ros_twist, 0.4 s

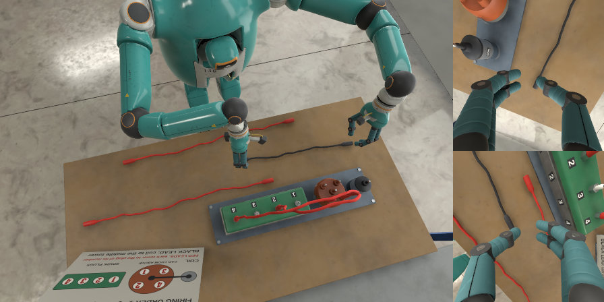R 501 -41 130, 29 7 -96, 85 -49 22, 25, tips 0 -22 145, 12 20 147, -12 20 147. L 559 361 136, 22 -18 -96, -97 -15 -20, 25, tips 0 22 145, 12 -20 147, -12 -20 146. Base. Camera 738 -191 951, -32 12 -94, 33 94 1

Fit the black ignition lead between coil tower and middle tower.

right_twist: {linear: {x: -0.046, y: 0.048, z: -0.091}, angular: {x: -0.46, y: 0.37, z: 0.40}}
right_gripper: {position: 0.025}
right_thumb: {thumb_x: 0.000, thumb_y: 0.000, thumb_z: 0.000}
right_index: {index_x: 0.000, index_y: 0.000, index_z: 0.000}
right_middle: {middle_x: 0.000, middle_y: 0.000, middle_z: 0.000}
left_twist: {linear: {x: -0.029, y: 0.057, z: -0.100}, angular: {x: 0.56, y: 0.13, z: -0.38}}
left_gripper: {position: 0.024}
left_thumb: {thumb_x: 0.000, thumb_y: 0.000, thumb_z: 0.000}
left_index: {index_x: 0.000, index_y: 0.000, index_z: 0.000}
left_middle: {middle_x: 0.000, middle_y: 0.000, middle_z: 0.000}
cmd_vel: {linear: {x: 0.000, y: 0.000}, angular: {z: 0.000}}
